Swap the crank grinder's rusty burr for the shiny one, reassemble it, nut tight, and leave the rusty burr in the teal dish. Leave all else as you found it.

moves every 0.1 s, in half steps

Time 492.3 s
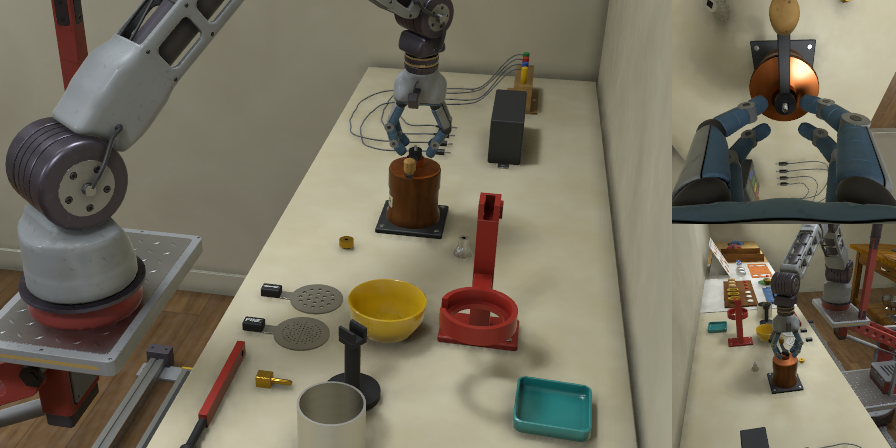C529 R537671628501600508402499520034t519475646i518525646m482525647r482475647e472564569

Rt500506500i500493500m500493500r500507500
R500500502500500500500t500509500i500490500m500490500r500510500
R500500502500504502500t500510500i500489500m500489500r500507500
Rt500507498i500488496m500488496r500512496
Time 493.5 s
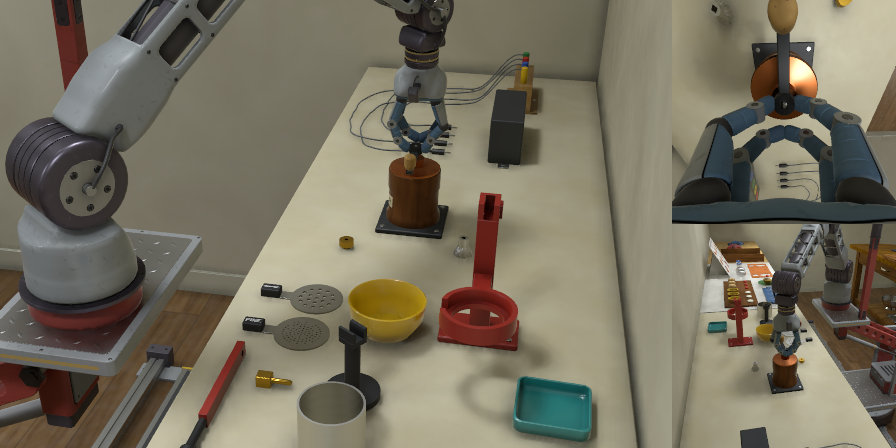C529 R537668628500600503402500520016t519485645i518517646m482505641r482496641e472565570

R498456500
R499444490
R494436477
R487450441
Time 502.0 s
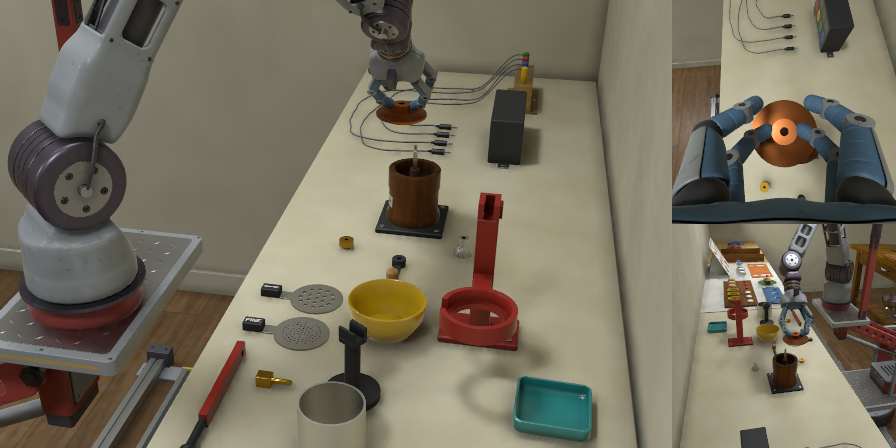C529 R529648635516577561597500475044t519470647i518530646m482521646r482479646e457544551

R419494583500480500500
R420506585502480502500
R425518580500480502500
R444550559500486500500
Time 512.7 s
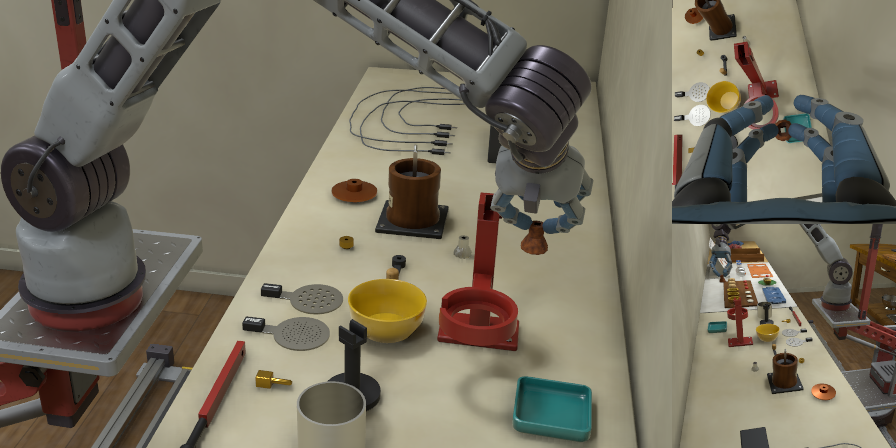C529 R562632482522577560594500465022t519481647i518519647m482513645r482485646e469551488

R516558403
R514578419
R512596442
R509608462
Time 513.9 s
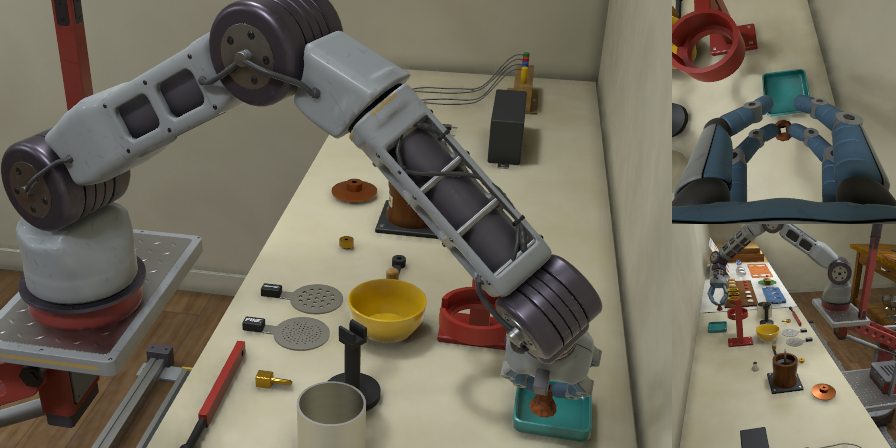C529 R565677465522577559594500465022t519481647i518519647m482513645r482485646e485576470

R500500500
hold
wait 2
R509508519
R518516540
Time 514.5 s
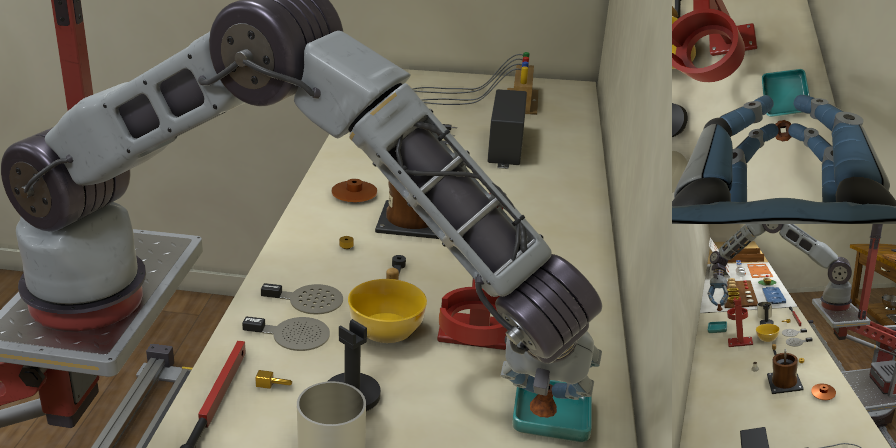C529 R566678466522577559594500465022t519481647i518519647m482513645r482485646e485576471

R528526563500498500500
R533532572502498498500
R533542570
R524544555
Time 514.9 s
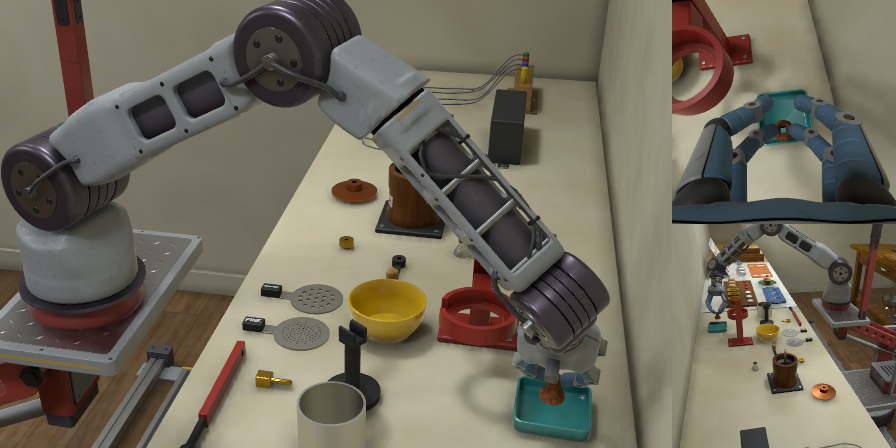C529 R572685480522577560594500466022t519481647i518519647m482513645r482485646e491579477

R515542534
R509538517500498500500
R503532506
R500526502500500500500
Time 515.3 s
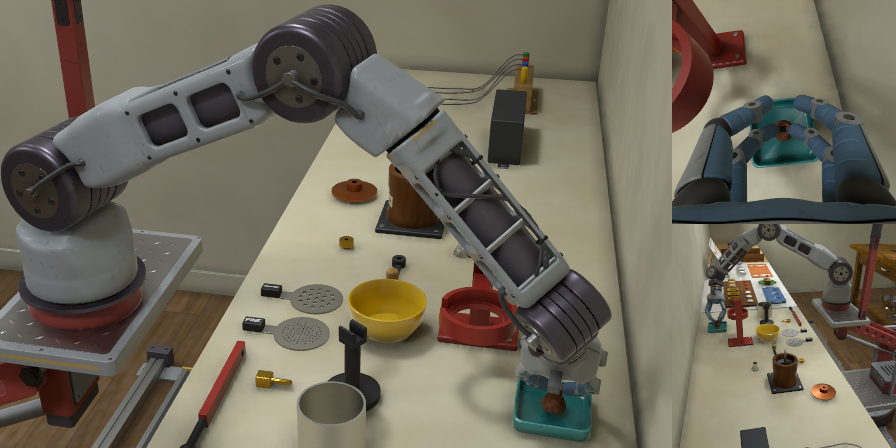C529 R574693485521577560594500467022t519481647i518519647m482513645r482485646e495584478

R500514500
hold
R500500500
hold
Rm500503499r500497499
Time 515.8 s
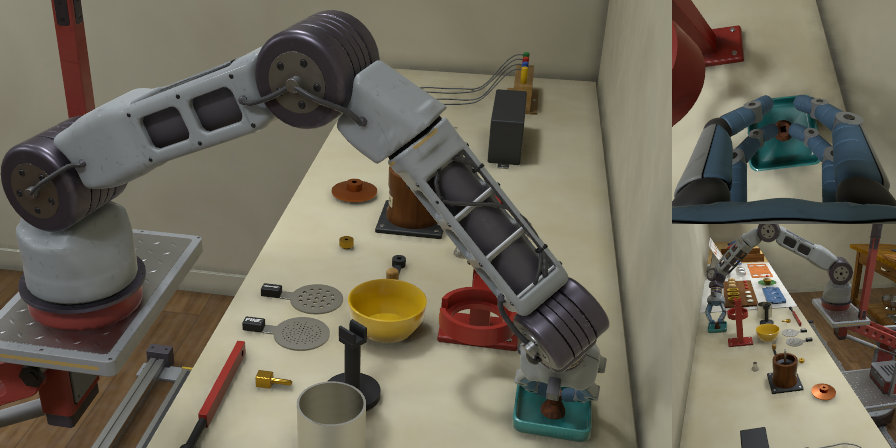C529 R574695485521577560594500467022t519481647i518519647m482513645r482485646e495585478

Rm500510499r500489499
Rm500509498r500490498
Rm500511499r500488499
Rm500505501r500497501
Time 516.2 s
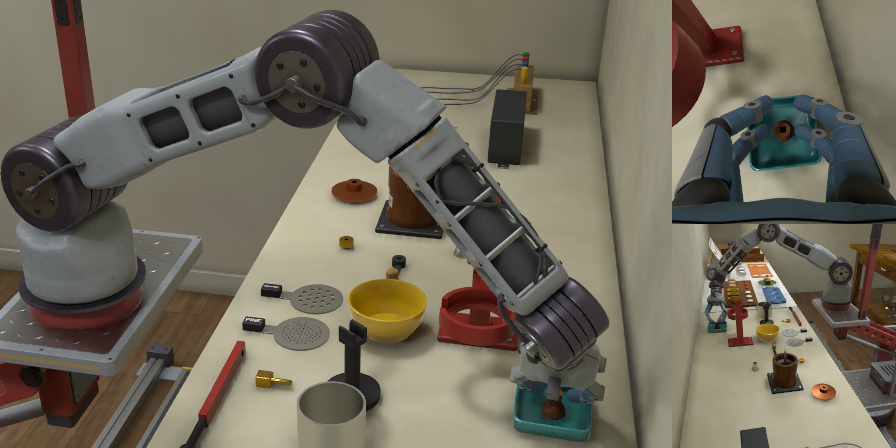C529 R574695485521577560594500467022t519481647i518519647m482522643r482475644e495585478

Rm500502503r500501502
Rm500499503r500504502
hold
hold
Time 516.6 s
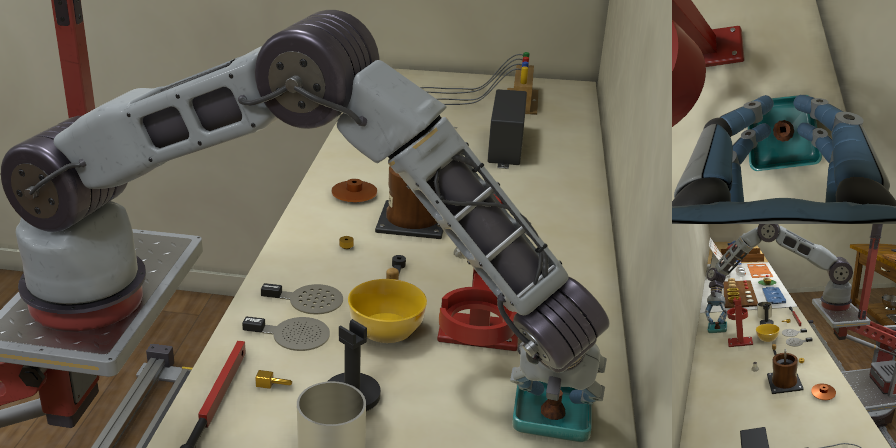C529 R574695485521577560594500467022t519481647i518519647m482524646r482476646e495585478

hold
R500476500t500498500i500502500m500498500r500503500
R500448500
R500418500m500498500
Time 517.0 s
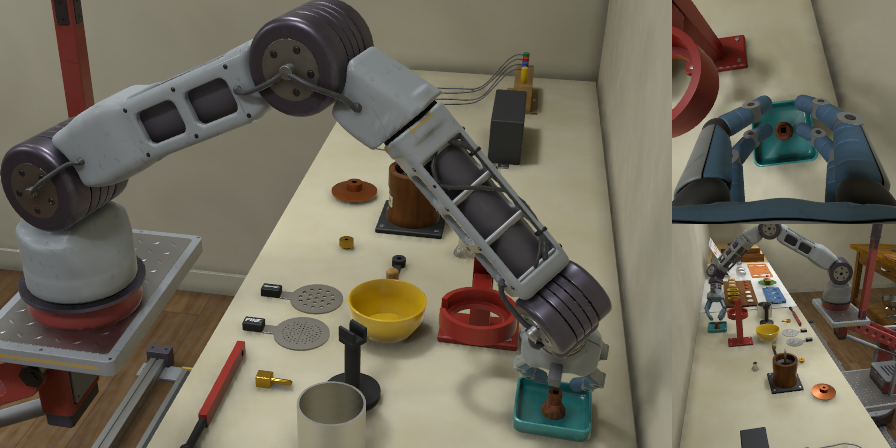C529 R574688485521577560594500467025t519479647i518520647m482522646r482479646e494582478

R500400500
R498386500
R498384500
R499384504
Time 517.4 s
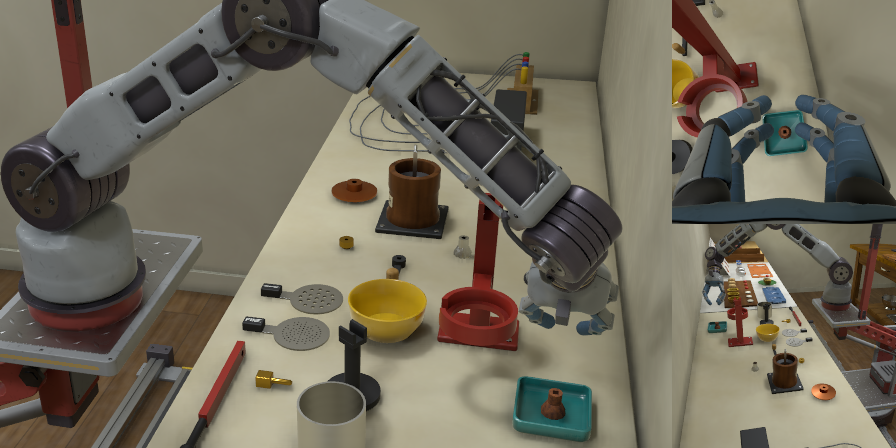C529 R574668485522577560594500467026t519479647i518521647m482521646r482479646e487570482

R497384509
R495384519
R491390534500502500500
R486402555
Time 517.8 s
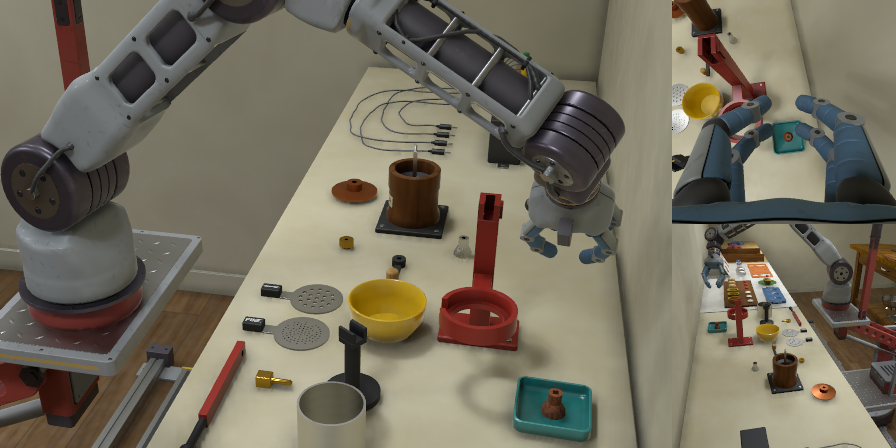C529 R573641490522577560594500466026t519479647i518521647m482521646r482479646e479559487

R480418570500502500500
R477444578500504502500
R477466576
R483486561502502500500
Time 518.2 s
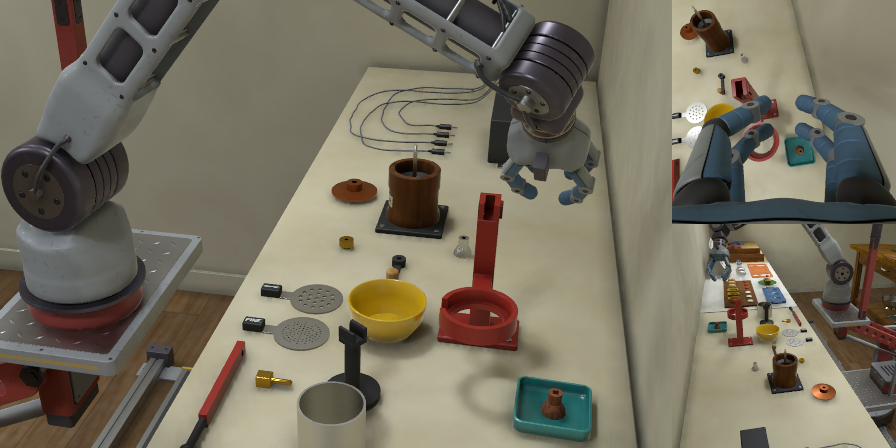C529 R568630506523577559593500464026t519479647i518521647m482521646r482479646e470549497

R485494547502502500500
R486498544500502500500
R484498553500502500500
R479500574500504500500
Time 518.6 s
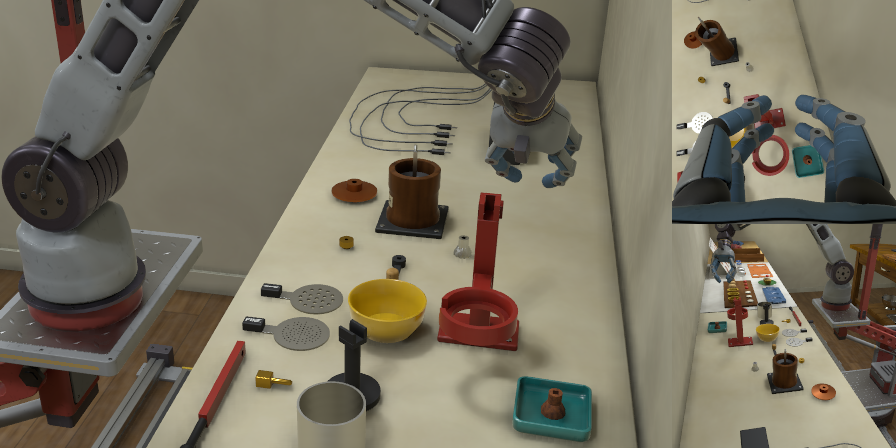C529 R565630516524577559593500462026t519479647i518521647m482521646r482479646e466545502

R473502593
R470500608500504500500
R468500608500504500500
R469498602
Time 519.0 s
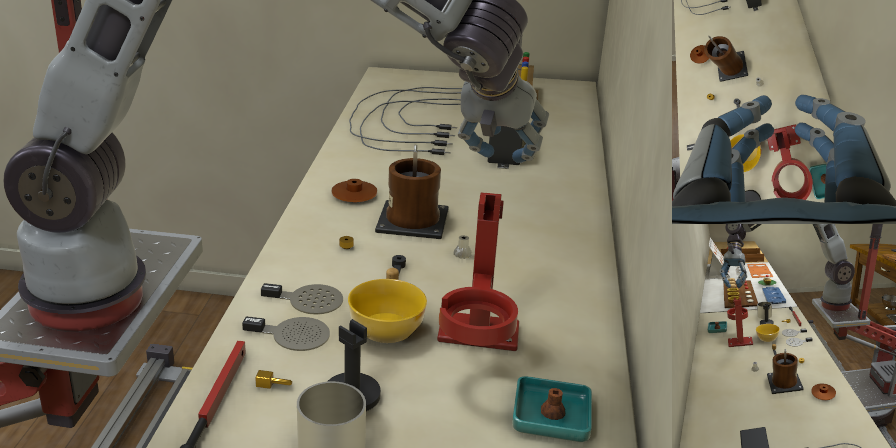C529 R559630538526577558591500459026t519479647i518521647m482521646r482479646e459540511

R473500589500502500500
R480500570
R486500553
R488502544500502500500
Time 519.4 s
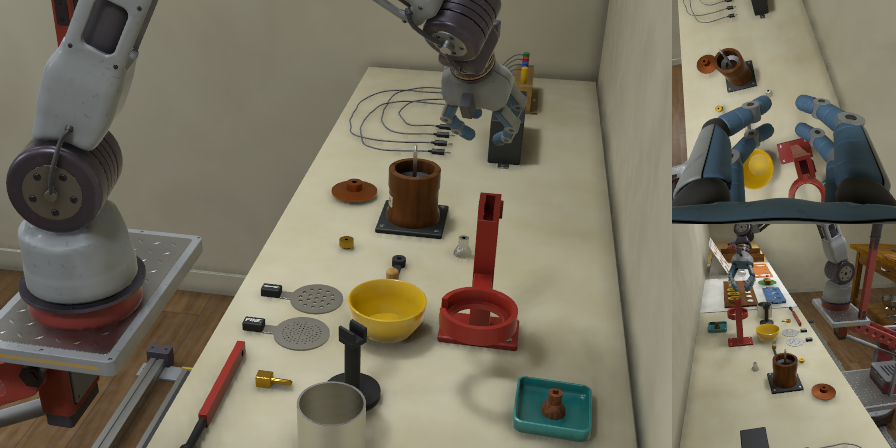C529 R555630552527577558591500458026t519479647i518521647m482521646r482479646e454537517

R485506549
R479518566
R478534580
R478558580502502500500
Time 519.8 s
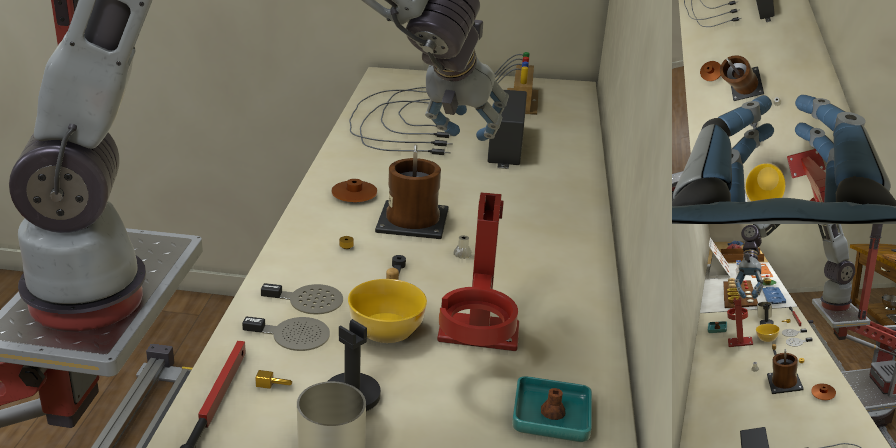C529 R551635566527577557591500458026t519479647i518521647m482521646r482479646e453537521

R480582568
R485602549500502500500
R491610532
R496612515
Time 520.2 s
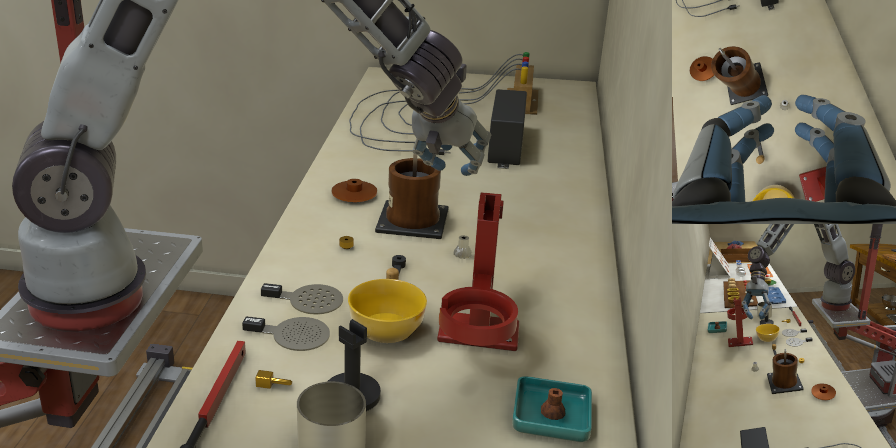C529 R548656575528577557590500457026t519479647i518521647m482521646r482479646e461541527

R499608506
R500594500
R500576500
R500552500
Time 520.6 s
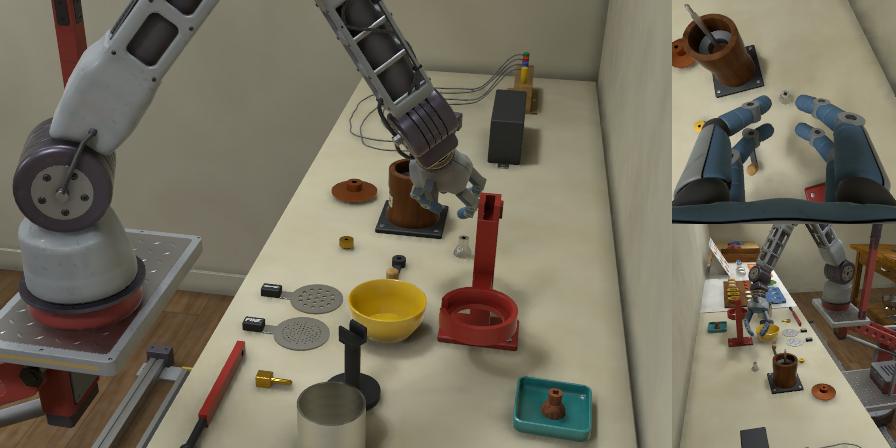C529 R548675576528577557590500457026t519479647i518521647m482521646r482479646e473549529

R500534500
hold
R500506500
R500500500
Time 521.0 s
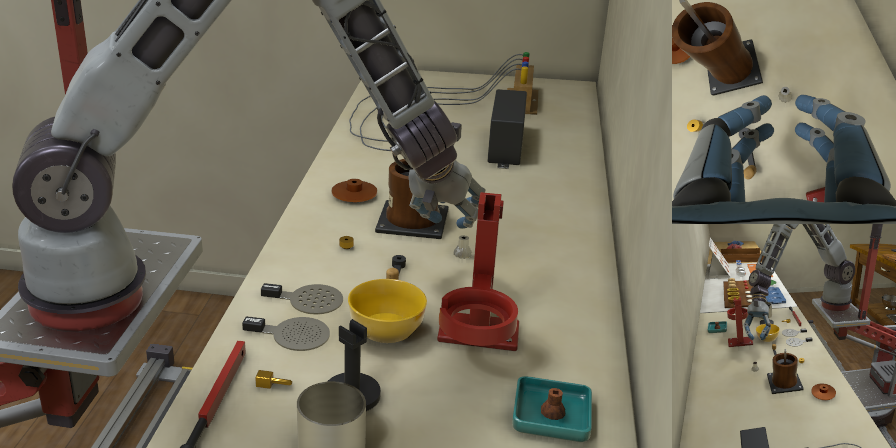C529 R548678576528577557590500457026t519479647i518521647m482521646r482479646e476552530

hold
R502500502
R510510515500504500500
R519522534500510500500
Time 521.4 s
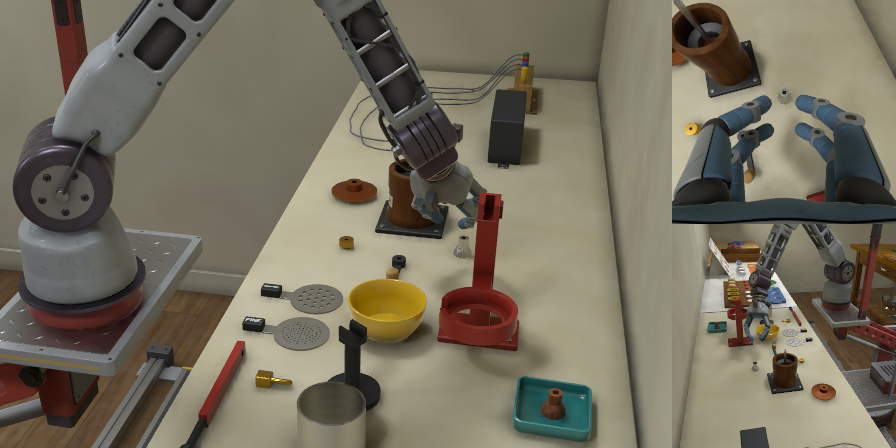C529 R549678577528577557590500456026t519479647i518521647m482521646r482479646e477552531

R528534554500514500500
R534540564500516500500
R533546562502516500500
R528546550502514500500
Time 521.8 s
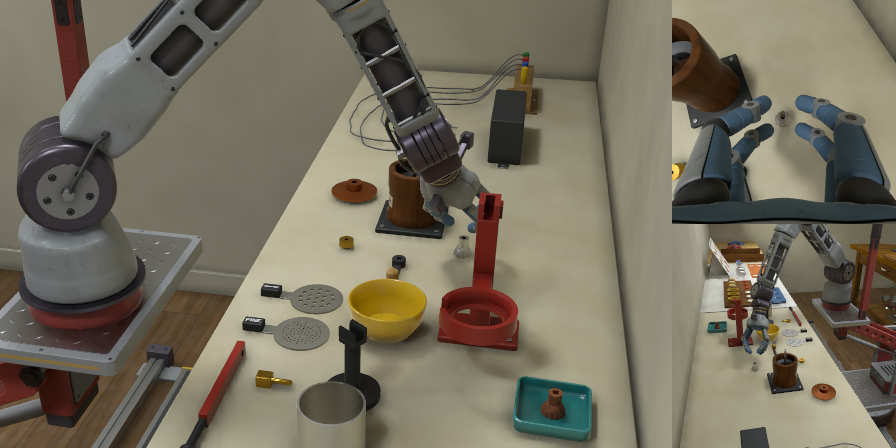C529 R556688590535577554584500445026t519479647i518521647m482521646r482479646e483559539

R519542532500510500500
R509536517
R503530506
R500526502
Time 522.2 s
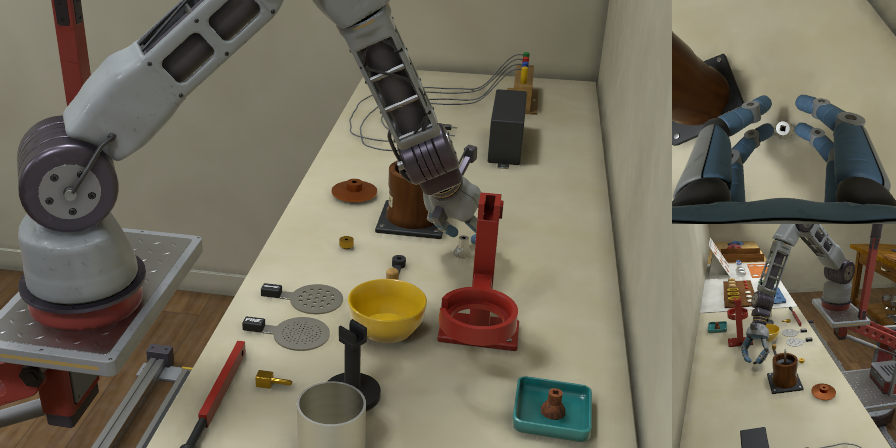C529 R557695593536577552582500443026t519479647i518521647m482521646r482479646e487565544

R500514500
hold
hold
hold
R500500500m500491500r500509500
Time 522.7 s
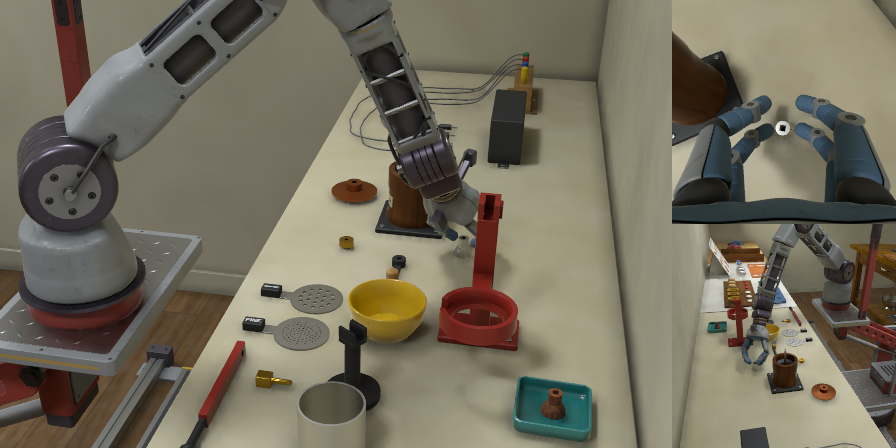C529 R557696593536577552582500443026t519479647i518521647m482521646r482479646e488567544

Rm500481493r500519493
Rm500481492r500519492
Rm500481491r500519491
Rm500481491r500519491
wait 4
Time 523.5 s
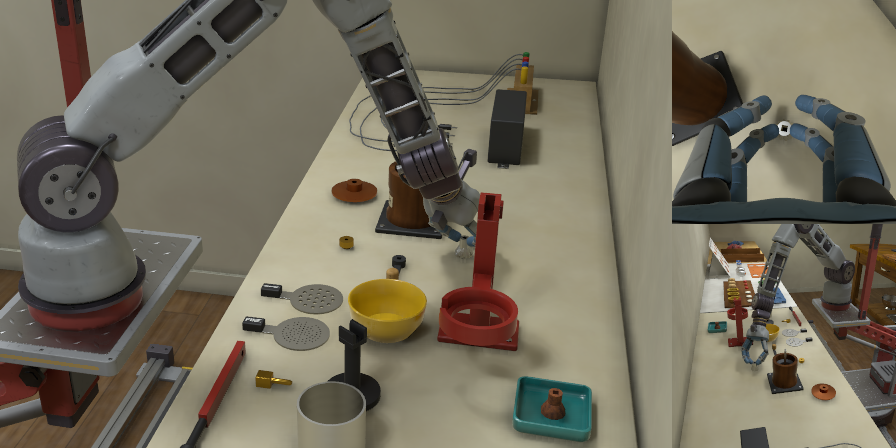C529 R557696593536577552582500443026t519479647i518521647m482514645r482486645e488567544

R500484500
R500462500
R500436500
R498420500
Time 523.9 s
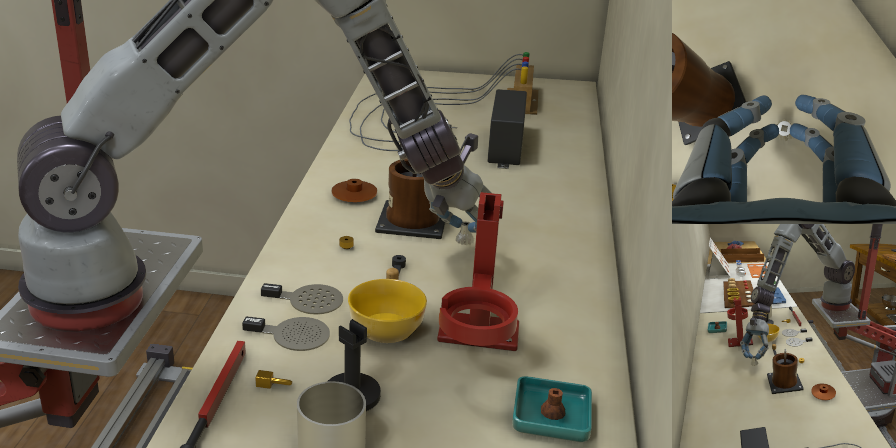C529 R558689593536577552582500443026t519479647i518521647m482514645r482486645e484562543

R498402500
R498392500
R498388500
R495390505500498500500
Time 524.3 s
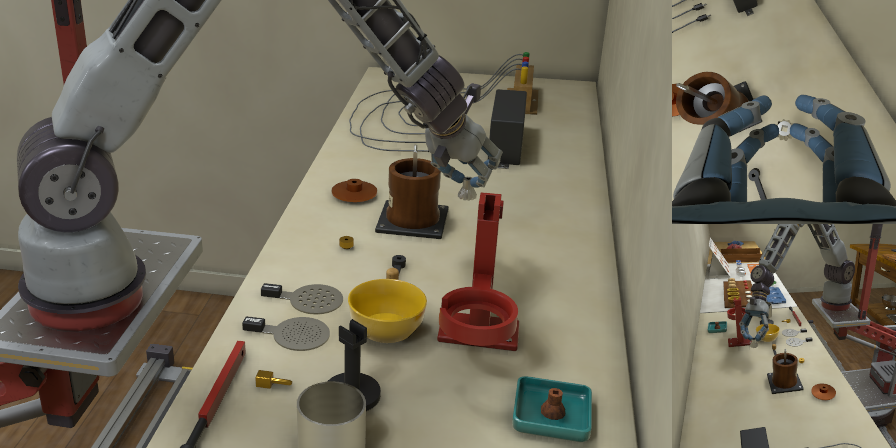C529 R557668593537577552582500443026t519479647i518521647m482514645r482486645e472551539

R485398522500486500500
R472412543500474500500
R459442567498462500500
R450470582500452500500
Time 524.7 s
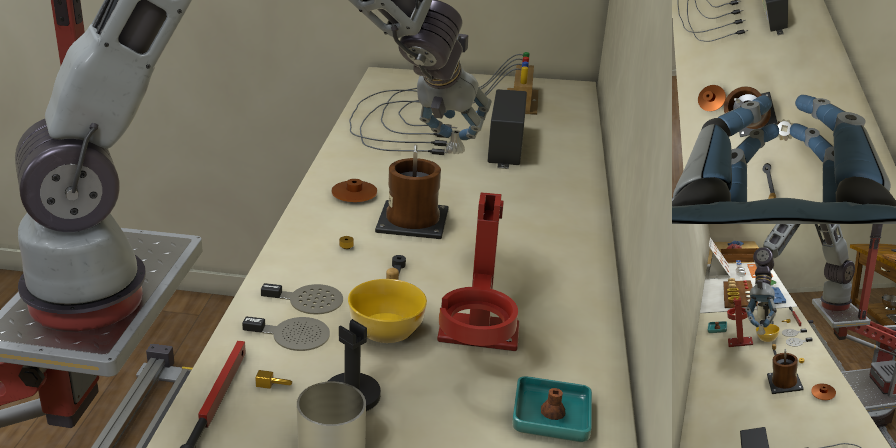C529 R550649604525577558592499461026t519479647i518521647m482514645r482486645e463544538

R445492591500446502500
R445500591500448502500
R452512582500454500500
R459520567502462500500
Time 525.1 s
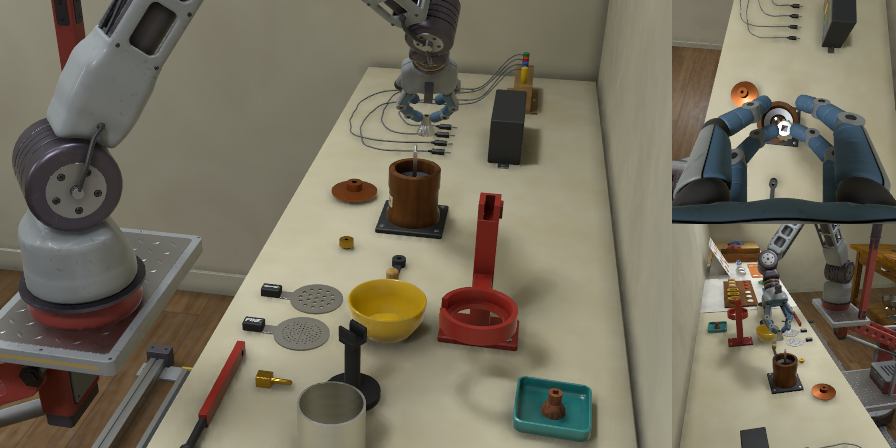C529 R539650622504578563600500495026t519479647i518521647m482514645r482486645e466548545

R476532540502476500500
R489534520502488500500
R497524505500496500500
hold
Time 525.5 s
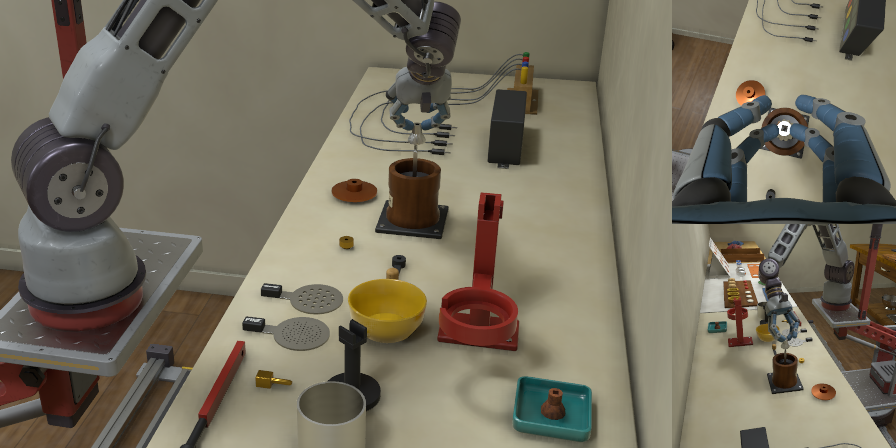C529 R536656626498577563600500503026t519479647i518521647m482514645r482486645e469552549

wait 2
R500500500
R502504502502502502500
R502508502502504502500
R502512500
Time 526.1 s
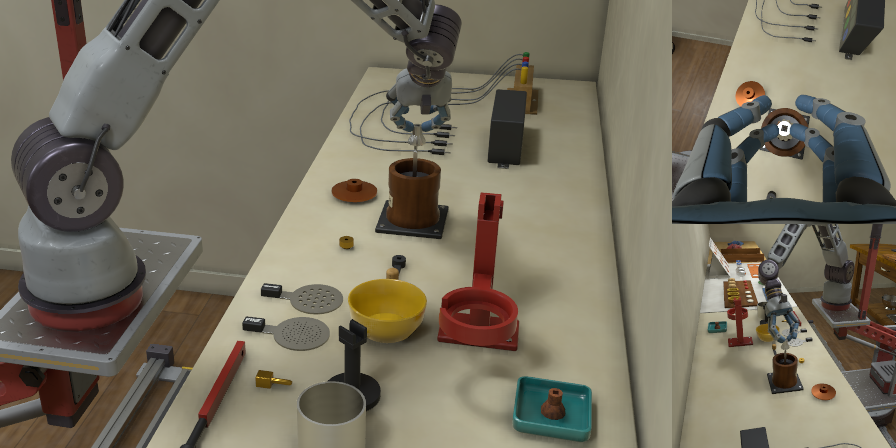C529 R537656626498577564600500502026t519479647i518521647m482514645r482486645e470552550

R500510500
R500512500
R500510500
R500510500
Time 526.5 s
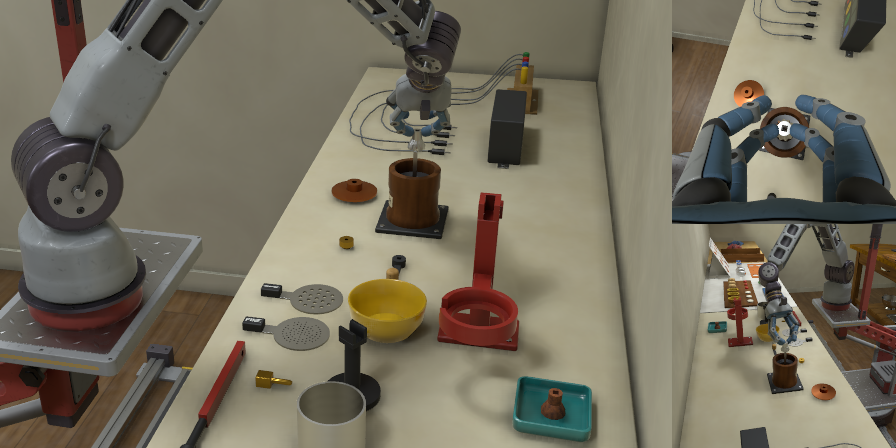C529 R537659626499577564600500501026t519479647i518521647m482514645r482486645e471553550

R500510500
R500512500
R500512500
R500512500
